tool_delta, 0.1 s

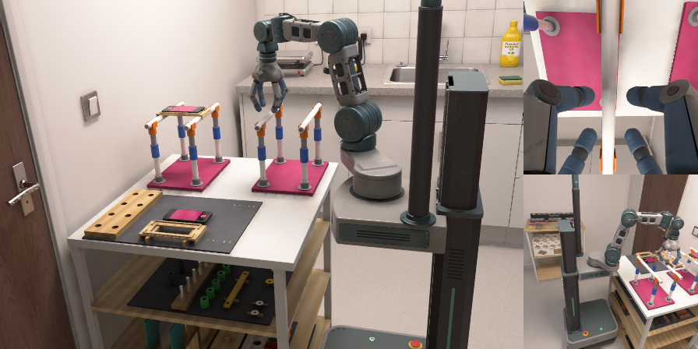R -4 499 1866, -3 100 5, -49 -6 87, 58, tips 0 -38 157, 38 0 157, 0 38 157, -38 0 157. Base. Camera 1578, -2 38 93, 100 6 0

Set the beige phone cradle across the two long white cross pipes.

R524489486488502491501t500500500i500500500m500500500r500500500 B500500500
